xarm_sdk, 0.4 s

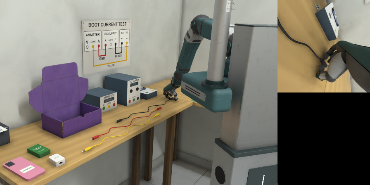R 733 -50 -1, 18 -38 -91, 90 43 0, 12, tips 17 28 106, 17 67 108, 6 43 74. Base. Camera -822 677 544, 91 -29 -28, -30 -95 3
arm.set_servo_cartesian([732.8, -49.9, -1.2, 179.9, 25.0, 115.7])
arm.set_gripper_position(110)
arm.move_thumb(17.1, 27.5, 106.5)
arm.move_index(17.3, 66.5, 107.5)
arm.move_middle(6.1, 43.3, 74.2)
base.move(0.0, 0.0, 0.0)

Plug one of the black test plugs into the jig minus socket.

arm.set_servo_cartesian([732.6, -50.0, -1.7, 180.0, 25.0, 115.8])
arm.set_gripper_position(36)
arm.move_thumb(17.2, 31.8, 106.4)
arm.move_index(17.8, 58.0, 107.5)
arm.move_middle(5.8, 43.5, 74.0)
